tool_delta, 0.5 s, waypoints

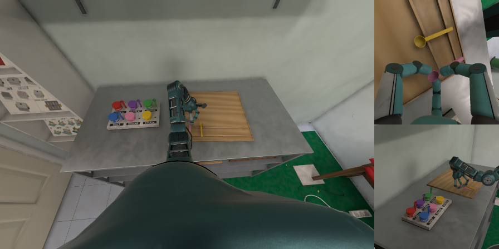R 21 640 425, 10 91 -40, -78 -18 -61, 22, tips 0 -19 136, 14 8 134, -19 11 137. Base. Camera 689, 0 84 54, 100 0 0

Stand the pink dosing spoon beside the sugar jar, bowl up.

R387564393545458522485t500504498i500500500m504498498 B500500500
